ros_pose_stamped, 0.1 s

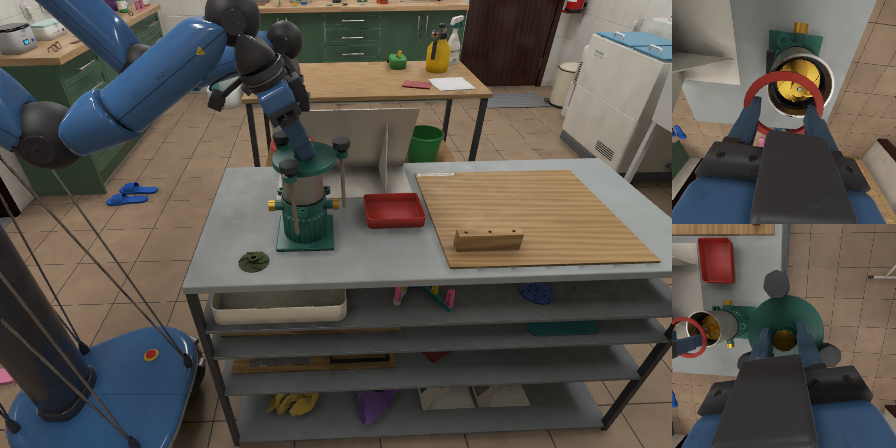R 671 -72 372, 38 10 -92, 24 -97 0, 36. L 622 182 263, 0 0 -100, -5 -100 0, 63. Base. Camera 729 -718 682, -1 80 -59, 100 0 -1
right_pose: {position: {x: 0.6707, y: -0.0717, z: 0.3720}, orientation: {x: -0.972, y: -0.119, z: -0.198, w: 0.027}}
right_gripper: {position: 0.0355}
left_pose: {position: {x: 0.6221, y: 0.1821, z: 0.2630}, orientation: {x: -1.000, y: 0.023, z: 0.000, w: 0.000}}
left_gripper: {position: 0.0625}
base: {forward: 0.0000, left: 0.0000, turn_left: 0.000}

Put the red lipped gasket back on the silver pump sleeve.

right_pose: {position: {x: 0.6697, y: -0.0717, z: 0.3742}, orientation: {x: -0.972, y: -0.119, z: -0.199, w: 0.027}}
right_gripper: {position: 0.0000}
left_pose: {position: {x: 0.6396, y: 0.1619, z: 0.2666}, orientation: {x: -0.999, y: 0.049, z: 0.000, w: 0.000}}
left_gripper: {position: 0.0644}
